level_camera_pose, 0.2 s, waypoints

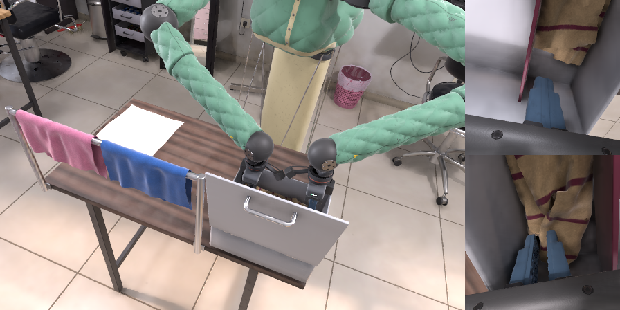R 150 848 744, 6 99 16, -35 17 -92, 12. L 323 800 635, 10 99 -4, 35 0 94, 0. Camera 1653, 7 69 72, 100 -10 0
R537712436506599516465517408012 L581700409510599496535500594000

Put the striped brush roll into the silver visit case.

hold
